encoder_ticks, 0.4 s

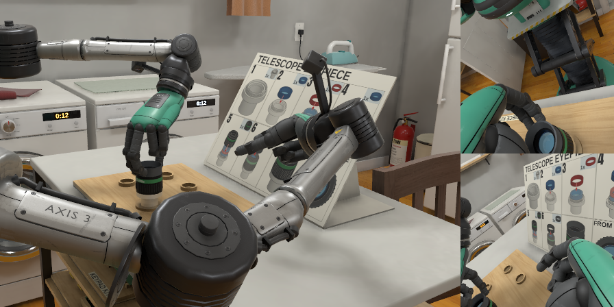R joints 73 40 -50 70 -55 67 -172, 588 -96 163, -45 78 -44, 87 50 0, 44, tips 15 6 124, 15 87 126, 6 44 75, -10 41 66, -21 39 60. L joints 104 24 -94 68 130 -104 -109, 487 80 95, 0 -1 -100, 92 39 0, 42, tips 14 -15 124, 24 -72 125, 5 -72 124, -10 -43 56, -22 -42 51. Torso joints 223. Camera 44 -739 398, 59 76 -29, 80 -60 3
2878,2505,1474,2848,1418,2815,93,44,15,6,124,15,87,126,6,44,75,-10,41,66,-21,39,60,3231,2322,982,2818,3530,866,810,42,14,-15,124,24,-72,125,5,-72,124,-10,-43,56,-22,-42,51,223

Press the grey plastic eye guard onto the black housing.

2878,2505,1474,2848,1418,2815,93,44,15,6,125,15,87,126,6,44,74,-10,41,65,-21,39,60,3230,2324,981,2822,3527,869,810,49,14,-10,124,24,-78,125,5,-78,124,-10,-42,58,-21,-41,52,223
